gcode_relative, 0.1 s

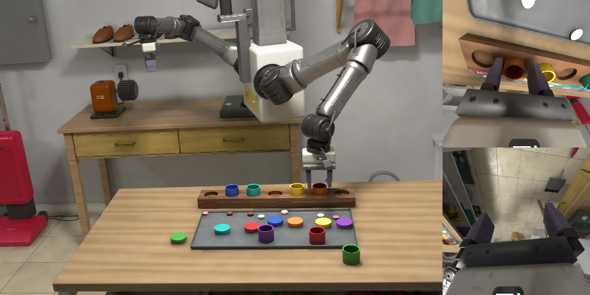R 453 -251 330, 0 0 -100, 0 -100 0, 94. L 24 605 80, 0 0 -100, 96 -29 0, 49. Base. Camera 546 2113 763, -14 -93 -33, -98 18 -8

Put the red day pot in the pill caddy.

T2 G91 G1 X7.4 Y19.5 Z0.3 A0.0 B0.0 C0.0 S54.5
